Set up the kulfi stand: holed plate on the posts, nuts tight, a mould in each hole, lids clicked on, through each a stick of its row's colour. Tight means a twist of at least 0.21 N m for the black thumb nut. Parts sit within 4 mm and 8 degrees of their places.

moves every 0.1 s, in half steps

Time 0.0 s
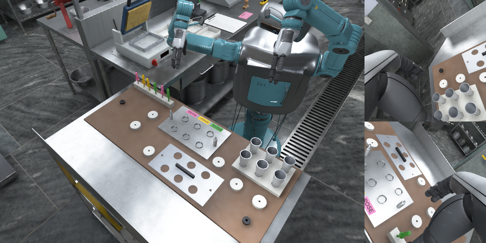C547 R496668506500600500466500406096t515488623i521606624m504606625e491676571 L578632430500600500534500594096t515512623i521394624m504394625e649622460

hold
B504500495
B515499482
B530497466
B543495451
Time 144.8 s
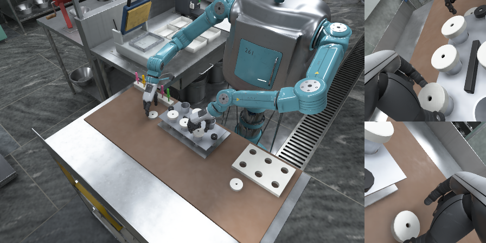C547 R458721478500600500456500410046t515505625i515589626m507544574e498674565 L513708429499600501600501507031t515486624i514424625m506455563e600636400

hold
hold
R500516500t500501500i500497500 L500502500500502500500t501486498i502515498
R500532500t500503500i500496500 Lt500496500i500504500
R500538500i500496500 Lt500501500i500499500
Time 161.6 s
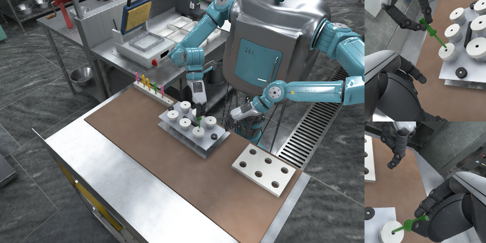C547 R515681429500600500508500400004t515535624i521554625m504554626e495667514 L551688413500600500600500506046t515495625i515412626m506457574e639617387

hold
hold
R499504497499500504500
R499506494499500509500
R502504494499500509500
hold
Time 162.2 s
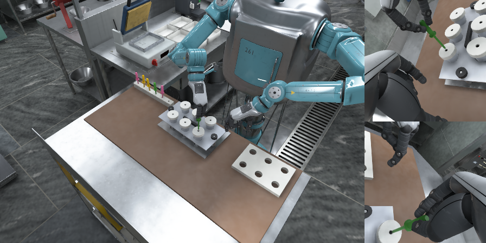C547 R514682429495600499507500400004t515535624i521554625m504554626e495667514 L551688413500600500600500507046t515495625i515412626m506457574e639617387

R500510500
R499520502t501508498i499497499m500496498
R499520502
hold
hold
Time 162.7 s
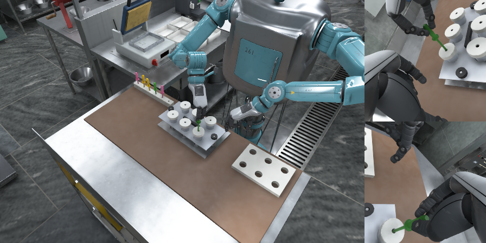C547 R514685429495600499507500400004t516535624i521555625m504554626e495669515 L551688413500600500600500507046t515495625i515412626m506457574e639617387

hold
R501520498
R501540498
R500552500
R500554500
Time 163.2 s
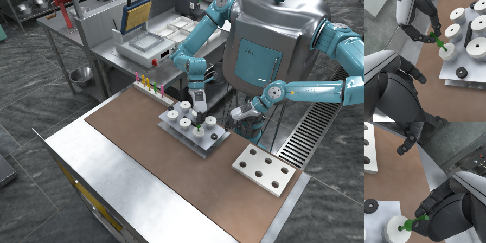C547 R514693429495600500507500400004t516535624i521555625m504554626e497671517 L551688413500600500600500507046t515495625i515412626m506457574e639617387

R500546500
R500532500
R500516500
hold
hold
Rt500505498m500497498
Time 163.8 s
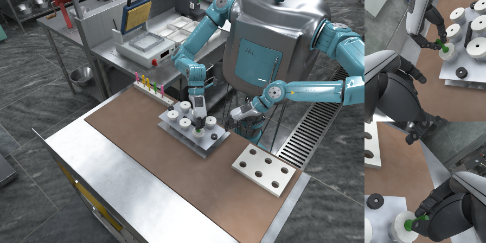C547 R514699428495600499507500400004t516535624i521555625m504554626e498674519 L551688413500600500600500507046t515495625i515412626m506457574e639617387

R500498500500502500500t500502500i500499500m500499500
Rt500499500i500501500m500501500
Rt500499500i500501500m500502500
Rt500498500i500502500m500502500
R500496500t500498500i500503500m500503500
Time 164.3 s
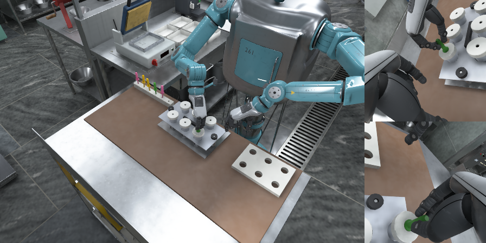C547 R514699429495600499507500400008t516533624i521557625m504556626e498674519 L551688413500600500600500507046t515495625i515412626m506457574e639617387

R500472500t500495500i500507500m500507500
R497444505t500491500i500511500m500512500
R481436528501500498500t500493500
R465446556t500497500
R449474579503500499500
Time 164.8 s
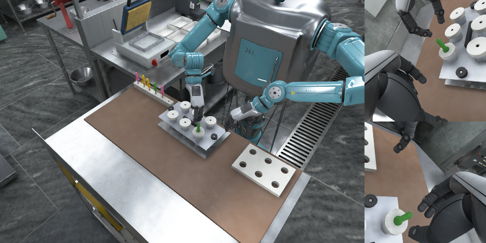C547 R511687434496600500506500400028t515525624i521568625m504568626e494670521 L551688413500600500600500507046t515495625i515412626m506457574e639617387

R442502591
R439516594503500499500
R439520594m500500499
R439520594504500498500
R438518596
